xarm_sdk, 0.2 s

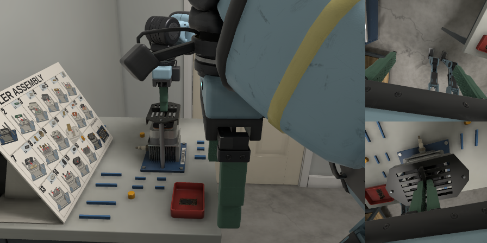R 511 -252 167, 1 0 -100, -4 -100 0, 5. L 411 287 282, 0 0 -100, 0 -100 0, 110. Base. Camera 452 575 471, 1 -92 -39, -100 -1 0
right.set_servo_cartesian([511.3, -252.3, 167.3, -180.0, -0.4, -2.3])
right.set_gripper_position(37)
left.set_servo_cartesian([411.3, 286.7, 281.6, 180.0, 0.0, 0.0])
left.set_gripper_position(850)
base.move(0.0, 0.0, 0.0)

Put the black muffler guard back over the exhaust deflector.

right.set_servo_cartesian([511.4, -252.3, 163.3, -179.9, -0.4, -2.3])
right.set_gripper_position(0)
base.move(-0.1, 0.1, 0.0)
